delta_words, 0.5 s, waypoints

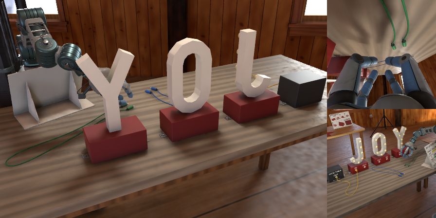R -169 505 1072, 62 72 30, 23 -54 81, 35, tips 0 -27 157, 27 0 157, 0 27 157, -27 0 158. Base. Camera 599, -1 47 88, 100 3 0

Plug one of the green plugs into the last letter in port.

R right 7 down 19 away 60 tipnear 4 ccw 27 tipright 1t500501500i500500500m500500500r500500500
